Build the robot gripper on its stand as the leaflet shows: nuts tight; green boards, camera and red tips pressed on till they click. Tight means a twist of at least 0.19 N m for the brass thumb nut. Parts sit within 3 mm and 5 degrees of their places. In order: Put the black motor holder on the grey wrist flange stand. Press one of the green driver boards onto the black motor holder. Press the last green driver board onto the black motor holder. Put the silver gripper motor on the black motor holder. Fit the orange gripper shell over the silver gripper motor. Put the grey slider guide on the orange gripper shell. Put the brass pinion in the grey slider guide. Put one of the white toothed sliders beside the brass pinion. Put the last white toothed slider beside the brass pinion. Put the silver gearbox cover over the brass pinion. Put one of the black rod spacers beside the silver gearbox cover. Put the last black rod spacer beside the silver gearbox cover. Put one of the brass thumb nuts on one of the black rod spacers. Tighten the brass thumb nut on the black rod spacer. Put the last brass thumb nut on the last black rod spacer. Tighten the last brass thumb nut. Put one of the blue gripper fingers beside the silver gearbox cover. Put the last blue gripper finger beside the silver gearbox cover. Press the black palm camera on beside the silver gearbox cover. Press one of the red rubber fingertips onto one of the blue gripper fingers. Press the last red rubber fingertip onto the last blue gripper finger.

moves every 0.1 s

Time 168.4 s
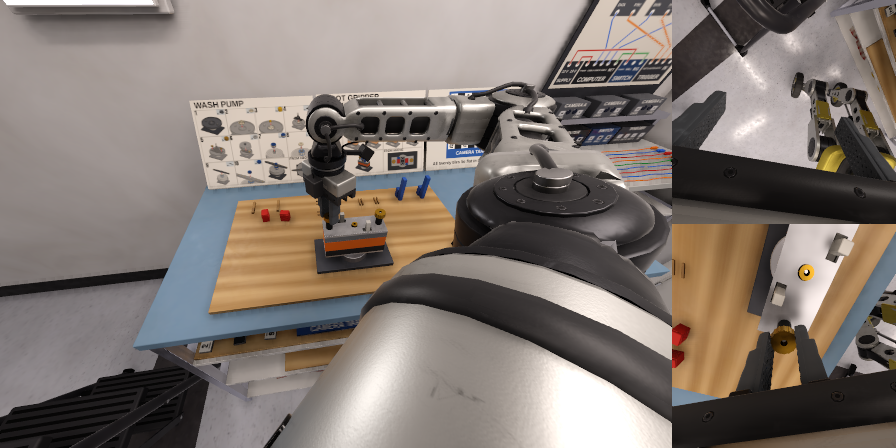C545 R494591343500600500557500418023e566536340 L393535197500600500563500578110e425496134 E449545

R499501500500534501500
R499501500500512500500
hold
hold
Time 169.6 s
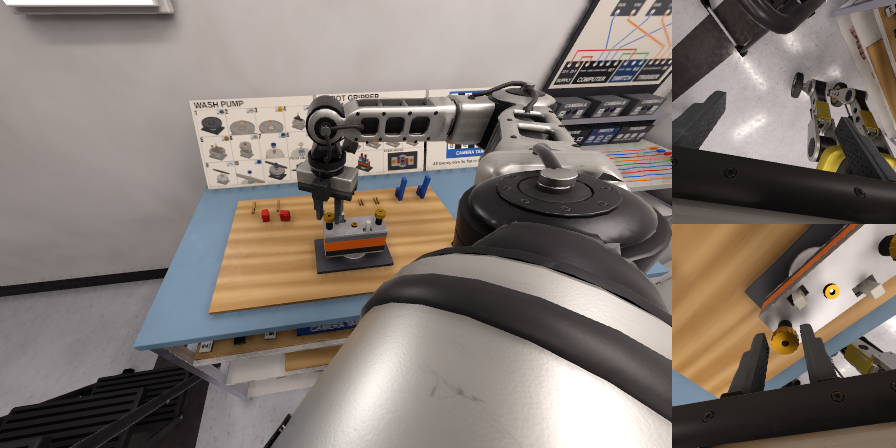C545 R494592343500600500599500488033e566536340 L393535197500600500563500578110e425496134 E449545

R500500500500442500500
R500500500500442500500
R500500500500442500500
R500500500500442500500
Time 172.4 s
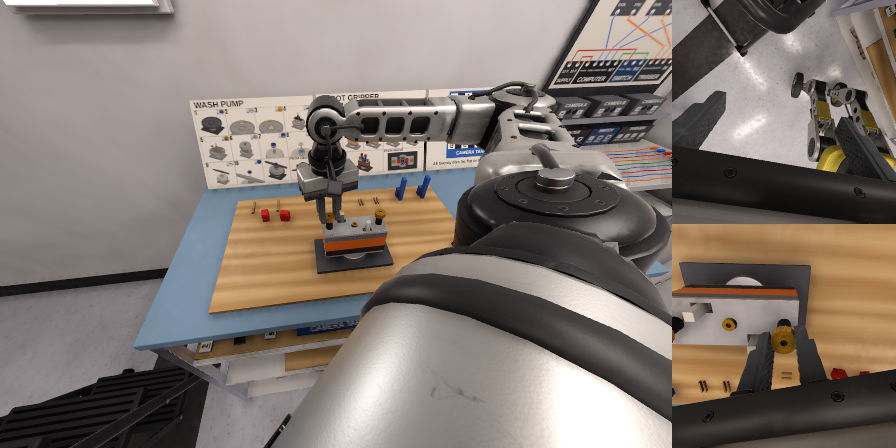C545 R494592343500600500404500472022e566536340 L393535197500600500563500578110e425496134 E449545

R499500499500558500500e499497501 Le501500500
R499500499500558500500
R499500499500558500500
R499500500500558500500
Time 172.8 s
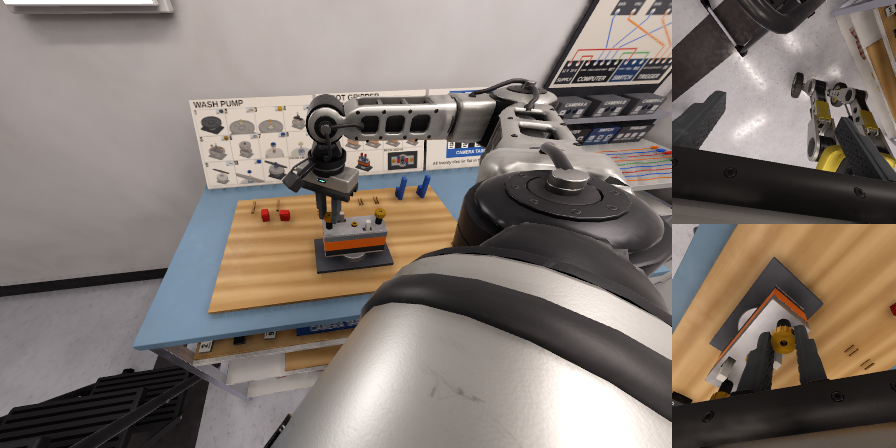C545 R494591343500600500424500565022e566535340 L393534197500600500563500578110e425495134 E449545

R498500500500557500500
R498499500500558500500
R498499500500558500500
R498499500501558500500
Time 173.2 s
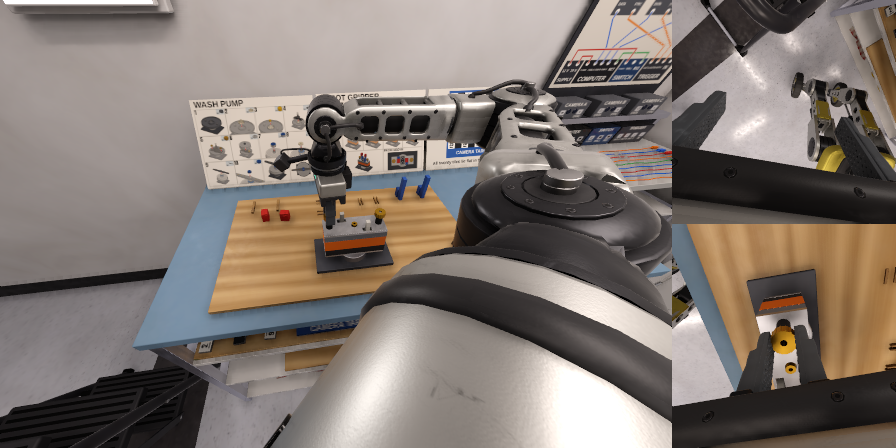C545 R494591342500600499490501599022e566536340 L393534197500600500563500578110e425495134 E449545

R498499500501558501500
R498499501501558501500
R498499501501558500500
R498499501501558500500
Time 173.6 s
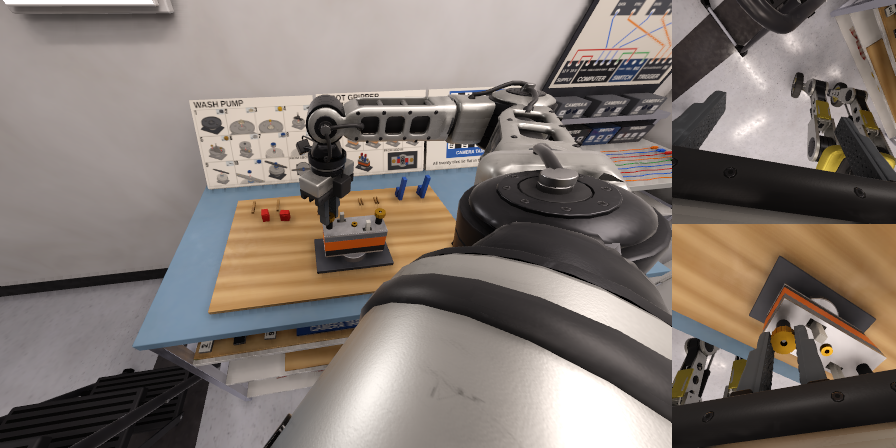C545 R494591342500600500570500571022e566536340 L393534197500600500563500578110e425495134 E449545

R499499501501558500500e501497501
R499499501501558500500
R499499501501558500500
R499499501501558500500
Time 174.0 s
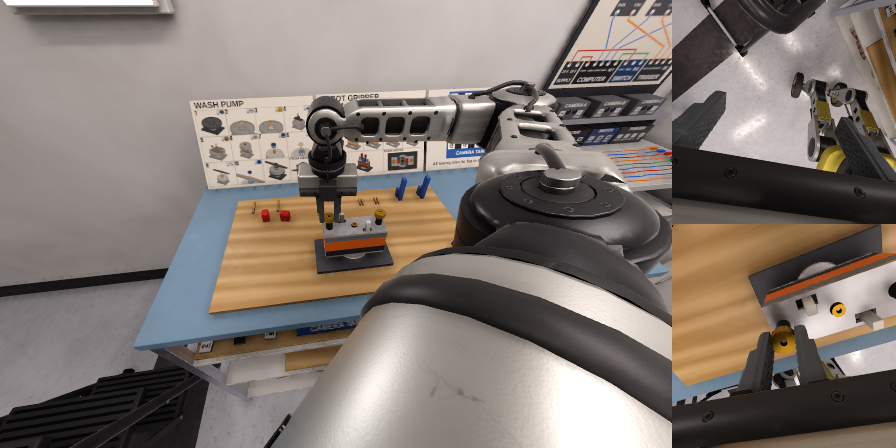C545 R494592342500600500598500481022e566536340 L393535197500600500563500578110e425496134 E449545

R499499501501558500500
R499499501501558500500
R500499501501558500500
R500499501501554500500
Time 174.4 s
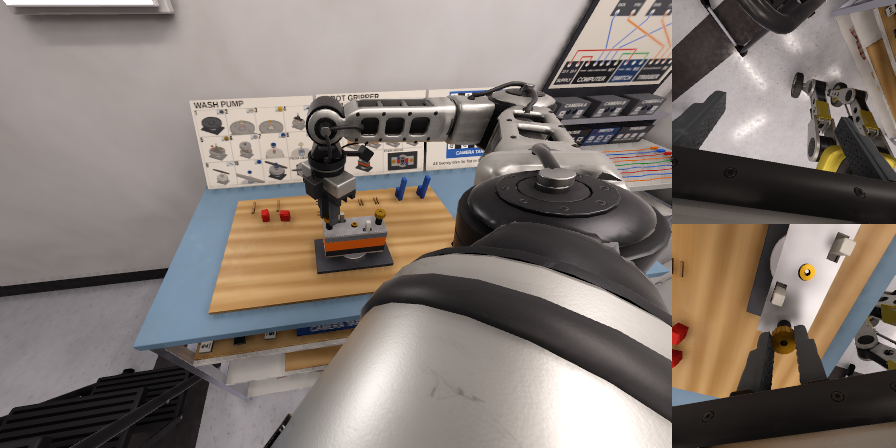C545 R494592342500600500558500418022e566536340 L393535197500600500563500578110e425496134 E449545

R500499501501534500500
hold
hold
hold
